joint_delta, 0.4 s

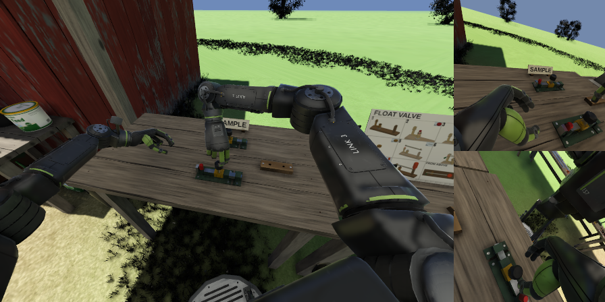R joints 100 21 -104 66 -55 102 45, 496 -127 133, 16 6 -99, -99 2 -16, 46, tips 15 16 124, 24 77 126, 6 77 126, -10 40 66, -21 39 60. L joints 78 24 -82 43 138 -58 -14, 631 63 113, -38 -67 -64, -87 49 -1, 34, tips 15 -22 124, 24 -72 126, 6 -72 126, -10 -41 66, -21 -40 60. Torso joints 412. Base. Head -18 43. Camera 104 -25 536, 69 -23 -68, -31 -95 0

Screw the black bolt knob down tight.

R594655509819398308621500t500500500i500500500m500500500r500500500l500500500 L504499503492499490500500t500500500i500500500m500500500r500500500l500500500 B500500500 E500500
